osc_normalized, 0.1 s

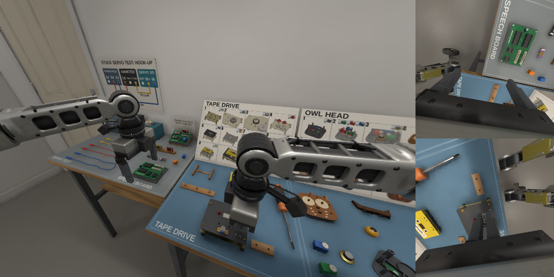R 338 11 87, 1 0 -100, -100 5 -1, 9. L 394 339 132, 0 0 -100, 100 -2 0, 102. Base. Camera 126 28 436, 83 27 -49, 31 -95 0

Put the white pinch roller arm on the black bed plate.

[-0.016, 0.004, -0.034, 0.000, 0.000, 0.000, 1.00, 0.000, 0.000, 0.000, 0.000, 0.000, 0.000, -0.85, 0.000, 0.000, 0.000]
